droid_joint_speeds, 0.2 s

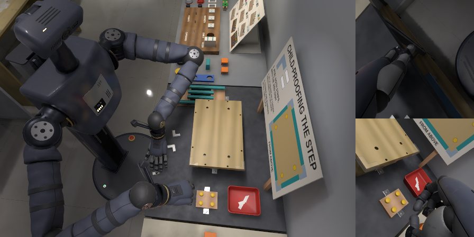R joints 58 55 -52 112 72 -70 9, 526 -195 202, 0 0 -100, 76 65 0, 0, tips 17 36 106, 18 58 108, 6 44 74, -10 40 66, -22 39 59. L joints 79 21 -112 119 59 -59 29, 318 1 25, -7 35 -94, -19 92 35, 31, tips 56 -104 75, 27 -143 97, 3 -156 99, -18 -145 97, -40 -122 85. Torso joints 661. Base. Camera 646 -363 1035, -26 47 -85, 92 38 -7

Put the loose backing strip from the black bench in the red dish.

[0.00, 0.00, 0.00, 0.00, 0.00, 0.00, 0.00, 1.00, 0.000, 0.000, 0.000, 0.000, 0.000, 0.000, 0.000, 0.000, 0.000, 0.000, 0.000, 0.000, 0.000, 0.000, 0.000, -0.08, -0.09, 0.00, 0.12, -0.16, -0.11, 0.24, 0.70, 0.000, 0.000, 0.000, 0.000, 0.000, 0.000, 0.000, 0.000, 0.000, 0.000, 0.000, 0.000, 0.000, 0.000, 0.000, 0.000, 0.000, 0.000, 0.00]
